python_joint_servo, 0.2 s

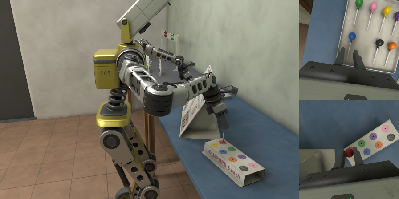R joints 69 74 -75 125 -118 73 -127, 433 -297 136, 42 0 -91, -1 -100 0, 25. L joints 39 84 -60 99 -113 48 33, 445 479 49, 43 8 -90, 17 -98 0, 26. Torso joints 413. Base. Camera 98 -1196 610, 3 93 -36, 100 -4 -2
right.servo_j([1.198, 1.296, -1.313, 2.177, -2.058, 1.273, -2.209])
right.gripper.move(0.025)
left.servo_j([0.683, 1.460, -1.041, 1.730, -1.972, 0.843, 0.574])
left.gripper.move(0.026)
torso.move(0.413)
base.move(0.000, 0.000, 0.000)

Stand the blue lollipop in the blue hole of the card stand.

right.servo_j([1.188, 1.295, -1.318, 2.174, -2.070, 1.262, -2.205])
right.gripper.move(0.021)
left.servo_j([0.727, 1.395, -1.122, 1.641, -1.989, 0.797, 0.553])
